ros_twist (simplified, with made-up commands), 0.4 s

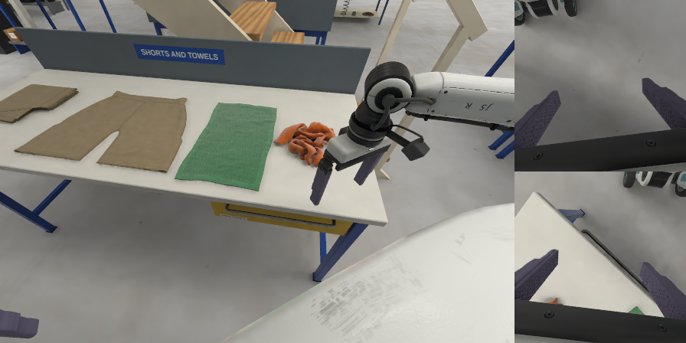R 331 -349 949, 0 0 -100, 0 100 0, 128. L 329 351 948, 0 0 -100, 0 100 0, 128. Base. Head -26 49. Camera 140 -34 1364, 59 -29 -75, -44 -90 0

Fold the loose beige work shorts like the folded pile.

right_twist: {linear: {x: 0.001, y: 0.001, z: 0.000}, angular: {x: 0.00, y: 0.00, z: 0.00}}
right_gripper: {position: 0.128}
left_twist: {linear: {x: 0.000, y: 0.000, z: 0.000}, angular: {x: 0.00, y: 0.00, z: 0.00}}
left_gripper: {position: 0.128}
cmd_vel: {linear: {x: 0.063, y: 0.006}, angular: {z: 0.556}}
head: {pan: 0.00, tilt: 0.00}
